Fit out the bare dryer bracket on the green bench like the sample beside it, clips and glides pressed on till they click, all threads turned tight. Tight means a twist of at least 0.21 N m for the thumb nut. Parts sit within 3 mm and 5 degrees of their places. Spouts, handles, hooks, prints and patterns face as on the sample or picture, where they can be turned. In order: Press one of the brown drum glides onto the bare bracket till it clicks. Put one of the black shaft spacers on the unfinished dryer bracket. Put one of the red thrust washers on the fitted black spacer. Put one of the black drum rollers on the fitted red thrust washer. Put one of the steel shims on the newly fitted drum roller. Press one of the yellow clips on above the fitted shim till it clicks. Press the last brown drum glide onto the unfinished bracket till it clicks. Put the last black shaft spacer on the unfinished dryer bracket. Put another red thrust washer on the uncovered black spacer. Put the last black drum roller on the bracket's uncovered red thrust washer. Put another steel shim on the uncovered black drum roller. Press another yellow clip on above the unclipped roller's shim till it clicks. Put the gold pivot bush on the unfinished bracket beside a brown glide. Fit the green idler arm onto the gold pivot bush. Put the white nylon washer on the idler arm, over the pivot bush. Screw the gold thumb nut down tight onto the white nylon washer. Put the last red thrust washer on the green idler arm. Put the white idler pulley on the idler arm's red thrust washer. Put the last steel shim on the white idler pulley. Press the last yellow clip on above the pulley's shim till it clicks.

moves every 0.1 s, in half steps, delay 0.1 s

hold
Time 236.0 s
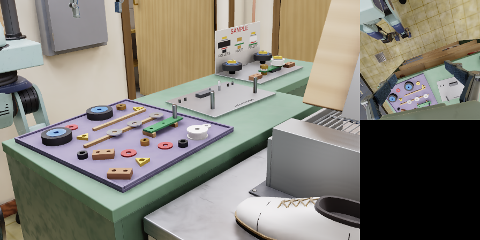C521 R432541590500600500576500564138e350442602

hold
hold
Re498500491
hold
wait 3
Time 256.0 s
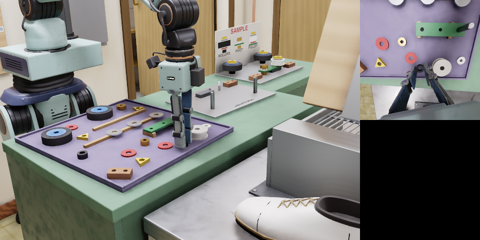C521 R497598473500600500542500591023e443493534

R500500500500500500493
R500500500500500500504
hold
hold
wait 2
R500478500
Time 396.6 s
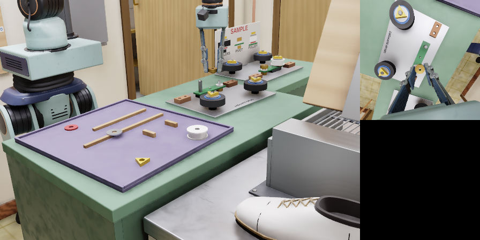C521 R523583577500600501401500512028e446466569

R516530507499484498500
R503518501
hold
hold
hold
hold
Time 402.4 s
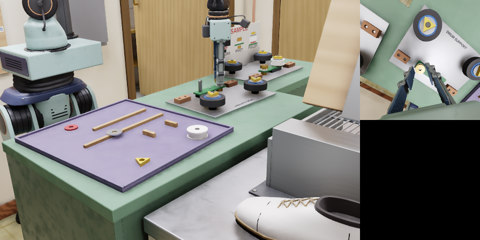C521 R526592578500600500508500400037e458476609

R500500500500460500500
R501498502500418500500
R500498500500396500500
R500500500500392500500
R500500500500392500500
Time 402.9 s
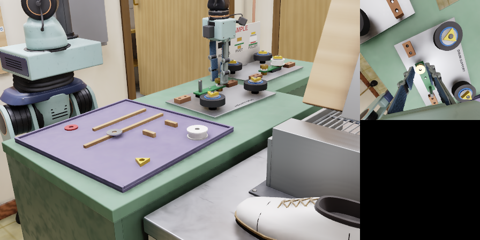C521 R526592579500600500564500424037e457474604

R500500500500390500500
R500500500500390500500
R500500500500390500500
R500500500500392500500
R500500500500392500500
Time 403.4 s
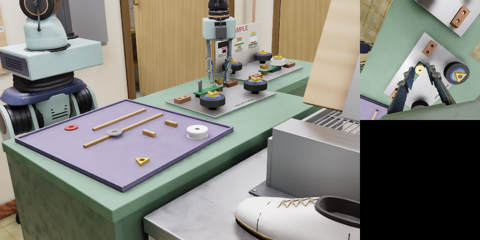C521 R526592579500600500599500517037e456471595

R500500500500392500500
R500500500500390500500
R499500498500390500500
R500500500500392500500
R500500500500392500500
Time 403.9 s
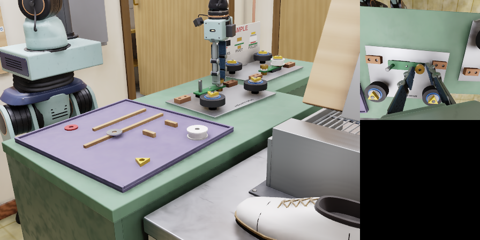C521 R526591578500600500536500593037e455470586

R500500500500392500500
R500500500500390500500
R500502500500390500500
R500502500500390500500
R500500500498392501500
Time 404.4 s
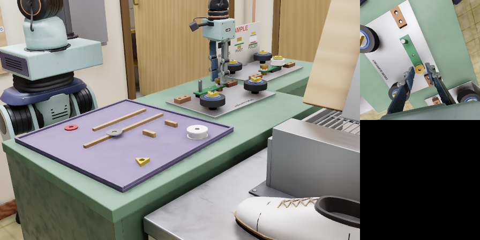C521 R526592579501600501438500579037e454471576

R500500500498390501500
R500500500500390500500
R499500498500390500500
R499500498500390500500
R500502500500390500500
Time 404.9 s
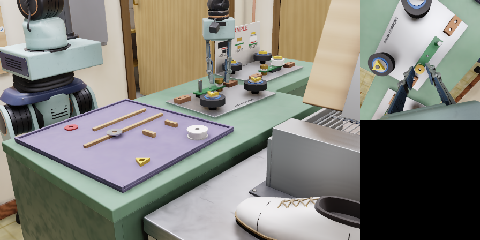C521 R526591578500600500401500486037e453474567

R500502500500392500500
R500500500500392500500
R500500500500394500500
R500500500500428500500
R500500500500470500500
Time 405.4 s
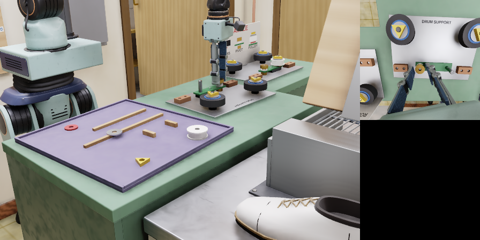C521 R526591578500600501457501410037e452478558

hold
R500500500500502500463
hold
hold
R501500502500500500500
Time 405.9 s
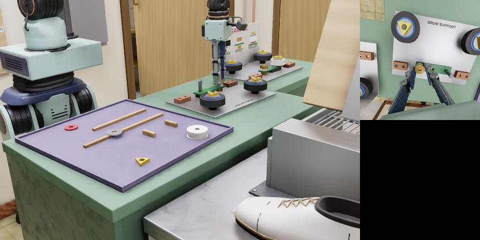C521 R526591578500600501462501408028e452479557

hold
hold
hold
hold
R500500500500546500500
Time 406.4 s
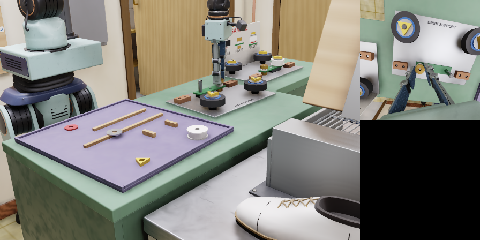C521 R526591578500600500462501408027e452479557

R500500500500592500500
R500500500500610500500
R500500500500608500500
R500500500500610500500
R500500500500608500500
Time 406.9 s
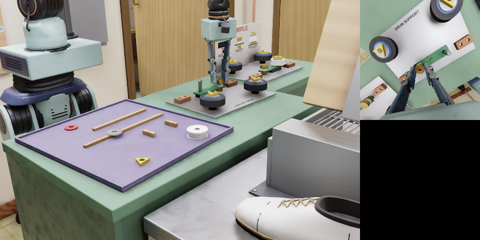C521 R526592578500600501405500468027e453476563

R500500500500610500500
R500500500500610500500
R500500500500610500500
R498500501500608500500
R498500501500610500500
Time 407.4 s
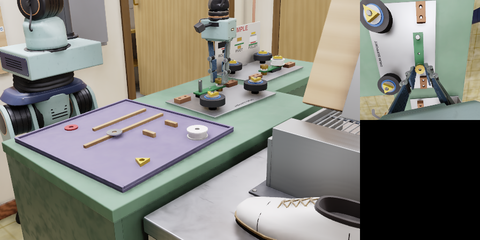C521 R527592578501600501424500565027e453472572

R498500501500610500500
R498500501501610502500
R498498501501608502500
R498498501500608500500
R498498501500608500500
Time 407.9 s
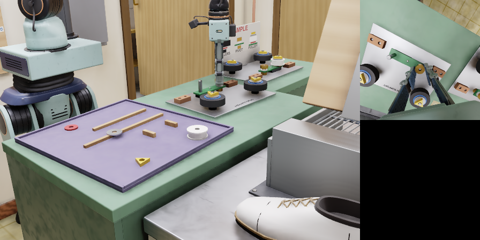C521 R527592578500600500517500599027e454471582

R499498503500610500500
R501498502500610500500
R501498502500610500500
R500498500500610500500
R500498500500610500500
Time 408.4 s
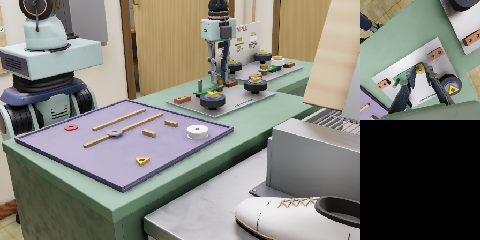C521 R526592579500600500594500535026e456471591

R500498500500608500500
R500498500502610499500
R500498500502610499500
R500498500500610500500
R498498501500610500500
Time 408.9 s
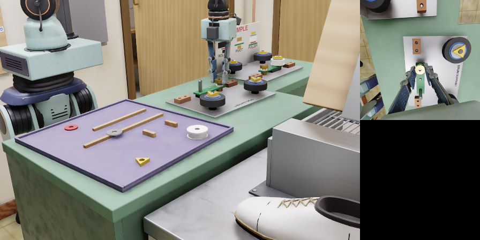C521 R527592578500600501578500438026e457472600

R498498501500610500500e505514542
R499498503500602500500
R499498503500564500500
R499498503500522500500
hold
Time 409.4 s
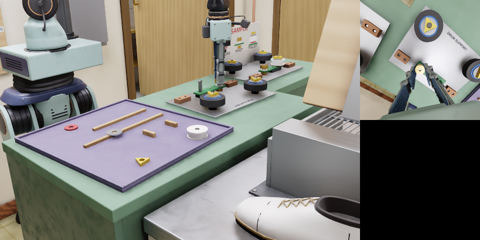C521 R527592578500600500509500400026e458476609

hold
R499498503500498500510
hold
hold
R499500498
